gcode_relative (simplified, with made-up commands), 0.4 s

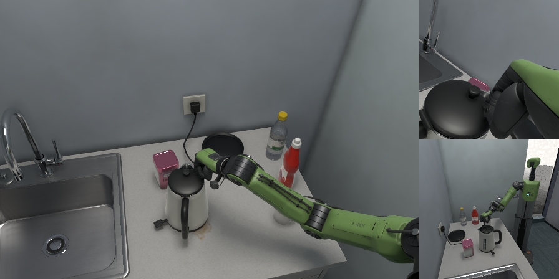R 654 -414 222, 36 -8 -93, 68 -66 32, 0, tips 21 44 80, 17 48 124, 6 43 74, -10 40 66. Camera 460 295 1122, 15 -69 -71, -97 -25 3

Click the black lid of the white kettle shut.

G91 G1 X-0.8 Y0.2 Z-8.7 A0.2 B0.5 C0.3 S0.0
